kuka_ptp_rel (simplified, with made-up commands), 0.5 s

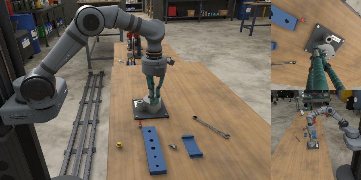R joints 57 -69 38 75 -22 80 99, 570 -41 70, 1 0 -100, -94 33 0, 12. Torso joints 718. Base. Camera 438 -808 525, 6 89 -46, 100 -8 -3

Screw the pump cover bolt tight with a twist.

PTP_REL {A1 0.01, A2 -0.02, A3 0.04, A4 -0.05, A5 -0.01, A6 0.04, A7 0.05}
GRIP(26.9)
